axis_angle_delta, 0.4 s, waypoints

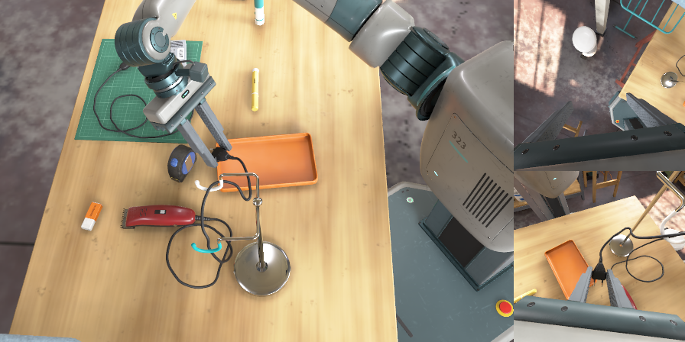R 480 -313 892, -19 44 -88, 92 39 0, 34. L 573 355 1131, 0 0 -100, 0 -100 0, 128. Base. Camera 674 190 1746, -24 -43 -87, -85 53 -3

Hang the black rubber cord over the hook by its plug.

right position: 2.9 1.6 -6.3; rotation: 0.83 0.29 -0.48 15.8; gripper: 2.0
left position: 0.0 0.0 0.0
base: 0.0 0.0 0.0
